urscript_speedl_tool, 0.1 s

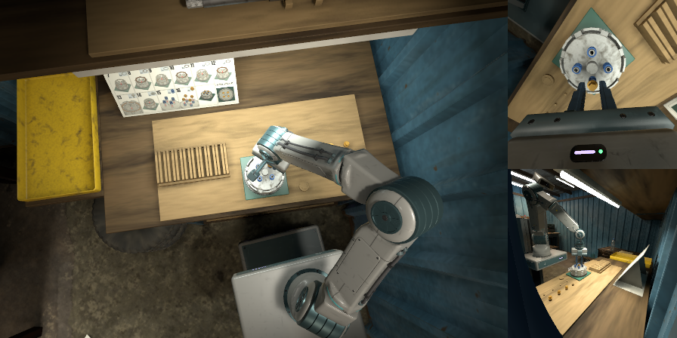R 55 1008 213, 1 100 -2, -83 2 56, 24. Base. Camera 1128, 0 98 19, 100 0 0

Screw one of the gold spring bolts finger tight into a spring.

speedl(in_tool([-0.003, 0.005, -0.002, 0.01, -0.03, -2.09]), a=5)
rq_move(199)
set_base([0.000, 0.000, 0.00])
